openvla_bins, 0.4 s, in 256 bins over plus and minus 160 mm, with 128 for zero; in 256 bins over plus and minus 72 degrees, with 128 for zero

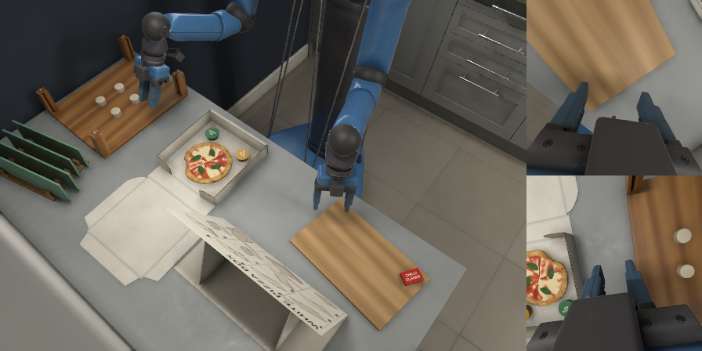R -340 -224 1320, -24 78 58, -78 -51 36, 32. L 182 77 1185, -2 71 70, -100 -7 4, 71. Base. Camera 1109, -1 -56 -83

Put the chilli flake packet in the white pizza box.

128 128 128 128 128 128 85 198 180 92 130 117 110 193 128 128 128
